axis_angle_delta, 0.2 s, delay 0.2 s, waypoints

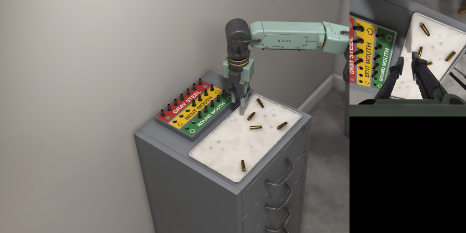R 728 -67 858, 1 0 -100, -95 -31 -1, 19. Base. Camera -60 950 1998, 54 -50 -68, -74 -66 -10

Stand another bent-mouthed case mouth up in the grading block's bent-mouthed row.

position: -3.6 -2.9 -0.8; rotation: 0.03 0.04 -1.00 12.3
base: 0.0 0.0 0.0
